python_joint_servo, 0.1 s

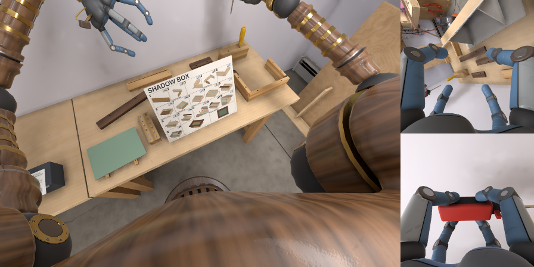R joints 72 73 -80 107 22 -21 -82, 898 -401 457, 97 24 0, -17 70 -69, 54, tips 0 -36 177, 38 0 177, -2 37 177, -39 2 177. L joints 35 78 -64 81 114 -93 -16, 726 55 366, -24 -66 -71, -49 72 -50, 114, tips 0 66 179, 67 0 179, 0 -67 179, -66 0 178. Torso joints 321. Base. Camera 100 -21 742, 40 -11 -91, -26 -97 0
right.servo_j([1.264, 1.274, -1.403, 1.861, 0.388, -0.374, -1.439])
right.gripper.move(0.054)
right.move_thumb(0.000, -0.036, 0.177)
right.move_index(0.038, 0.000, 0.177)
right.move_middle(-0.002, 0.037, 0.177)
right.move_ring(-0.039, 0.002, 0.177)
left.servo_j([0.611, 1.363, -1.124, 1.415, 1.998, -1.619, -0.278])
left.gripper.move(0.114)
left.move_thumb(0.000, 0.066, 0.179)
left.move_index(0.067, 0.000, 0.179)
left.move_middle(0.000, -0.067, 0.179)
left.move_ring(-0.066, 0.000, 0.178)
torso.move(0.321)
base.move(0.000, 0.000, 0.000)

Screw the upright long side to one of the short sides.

right.servo_j([1.263, 1.273, -1.401, 1.862, 0.386, -0.377, -1.439])
right.gripper.move(0.039)
right.move_thumb(-0.001, -0.007, 0.160)
right.move_index(-0.006, 0.013, 0.149)
right.move_middle(0.007, -0.008, 0.148)
right.move_ring(0.005, -0.008, 0.149)
left.servo_j([0.612, 1.362, -1.124, 1.416, 1.997, -1.618, -0.278])
left.move_ring(-0.067, 0.000, 0.178)
base.move(-0.026, 0.026, 0.015)
